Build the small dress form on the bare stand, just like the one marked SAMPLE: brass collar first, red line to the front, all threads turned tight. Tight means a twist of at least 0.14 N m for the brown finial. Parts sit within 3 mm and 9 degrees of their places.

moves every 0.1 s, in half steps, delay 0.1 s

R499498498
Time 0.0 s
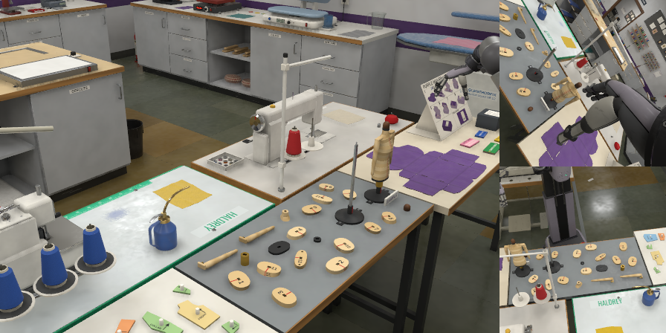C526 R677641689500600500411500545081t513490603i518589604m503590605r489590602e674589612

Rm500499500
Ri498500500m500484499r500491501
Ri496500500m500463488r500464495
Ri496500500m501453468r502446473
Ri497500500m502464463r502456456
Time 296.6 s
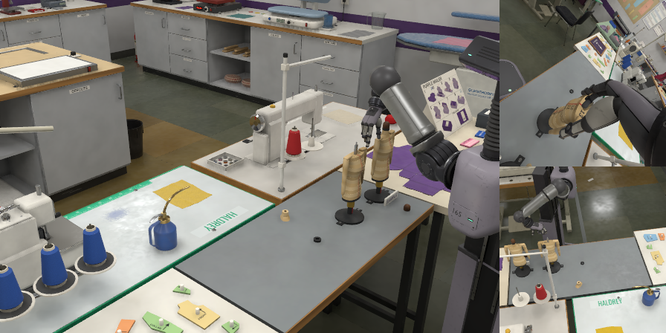C526 R611680682510599497433504426067t512494605i517584606m504564603r492534555e604612635

hold
hold
R490482497501504502500
R477468496501510502500
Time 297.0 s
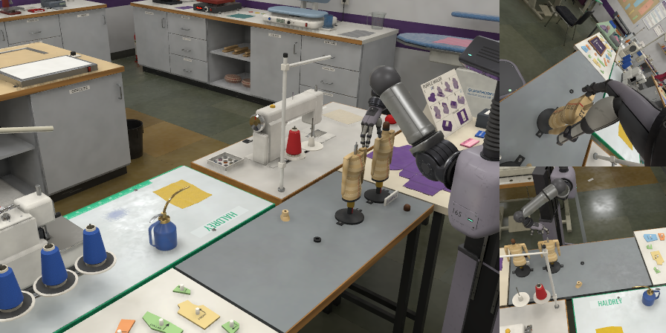C526 R611680682510599497433504426081t512490603i520589604m505589605r492534555e604612635

R451464495501520504500
R427472493504530505500e480492469
R407494490504538505500e470500466
R392516491504544505500e463506465
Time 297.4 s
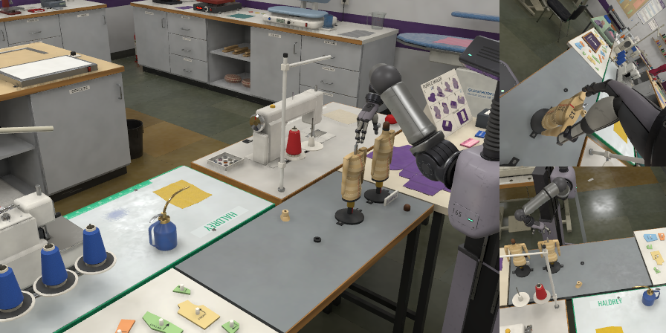C526 R605675682508600497426504432081t512490603i520589604m505589605r492534555e603611632

R388542491504546505500e463512469
R386562492504548505500t500504501i500493501m500496500e460518472
R390578490501548504500t500511501i500485501m500488500
R391588489501548504500t500514501i500486501m500488500
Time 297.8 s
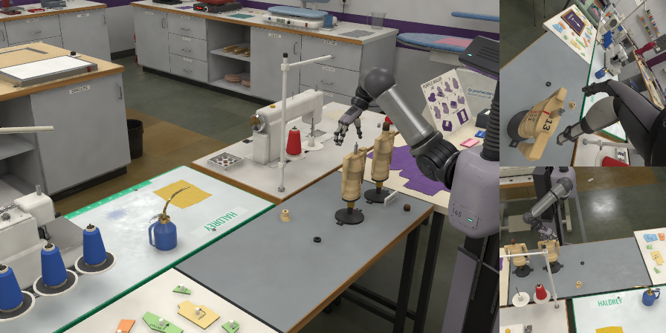C526 R588680681505600498412503452081t512490603i520587605m505589605r492534555e597612627

R396594490501548504500t500513500i500489500m500488500
R398596491501550504500t500511500i500490500m500488500
R400598490503550503500t500506500i500496500m500490500e464536490
R402600490503550503500t500506500i500496500m500495500e463540493
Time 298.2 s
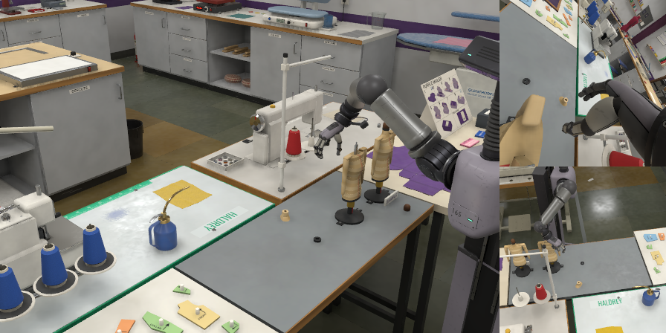C526 R569696680503600497402502479050t512507605i520569606m505571605r492534555e590617625

R404604489503550503500t500503500i500499500m500499500e464544496
R407608490503548503500t500507500i500496500m500498500r500500499e467546502
R412610493503548501500t500501500i500499500m500499500r500500501
R416612493503548501500t500506499i500496499m500496499r500500499
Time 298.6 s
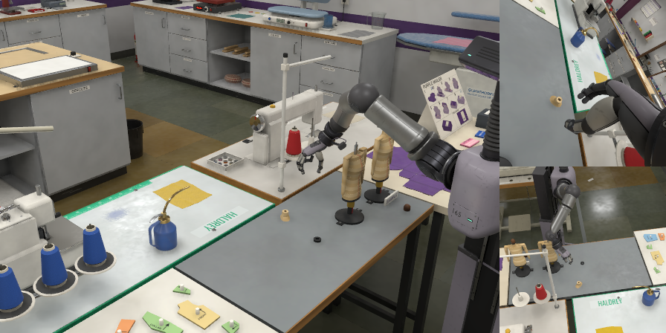C526 R555710679501600498400501502043t512512605i520567606m505568605r492534555e586622624

R421614493503548501500t500498500i500501500m500499500r500500501
R425612494503548503500t500498500m500501500
R438602495504540500500m500502500
R454588496503532501500m500501500
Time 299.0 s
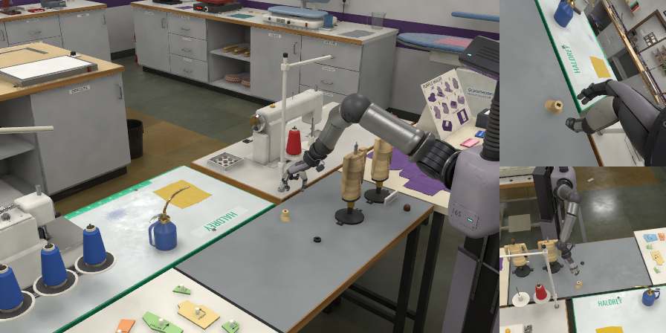C526 R541731679500600499405501531041t512513604i520566605m505566605r492534555e580634627

R471566496503522501500
R482546498
R491528499
R497518499
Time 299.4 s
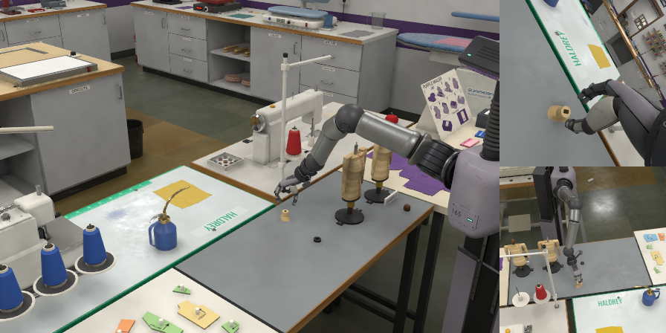C526 R536741678500600500409500541042t512512604i520567606m505567605r492534556e579640628

hold
hold
hold
hold
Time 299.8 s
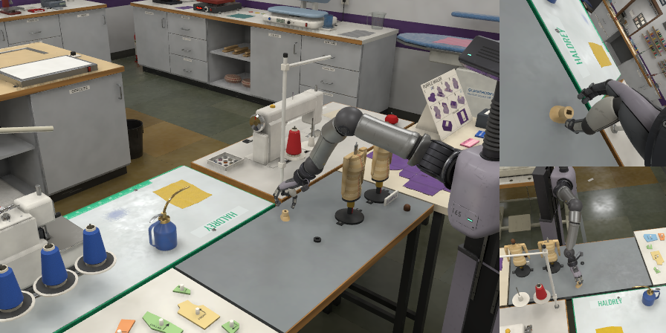C526 R535743679500600500409500542042t512512604i520567606m505567605r492534556e578642629

hold
hold
R502498499
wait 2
R505516502t500503500i500499500m500499500
R506532504t501507499i500496499m500497499r500500499
R506542504t500502500i500499500m500499500r500500499
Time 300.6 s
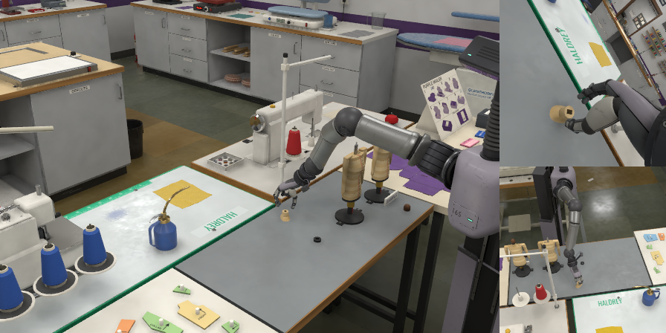C526 R535744679500600500409500542040t512513604i520566606m505566605r492534556e578642629

R503540503t500506500i500496500m500497500
R502528499500502500500t500503500i500496500m500496500r500500501
R501516497t500504500i500495500m500496500r500500501
Rt500503500i500495500m500496500
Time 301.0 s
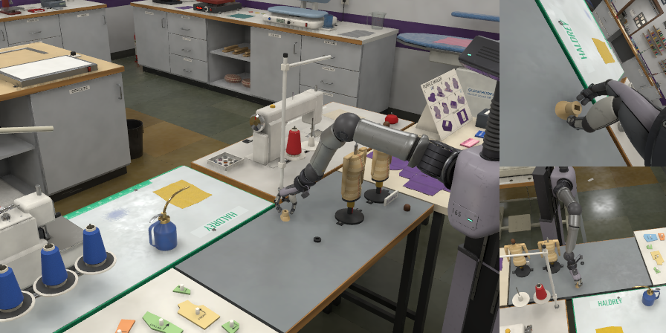C526 R536750679500600500410500543030t513519604i520561605m505562605r492534556e578648631

Rt500503500i500495500m500496500
R502500499t500503500i500495500m500496500
Rt500503500i500495500m500496500
Rt500503500i500495500m500496500
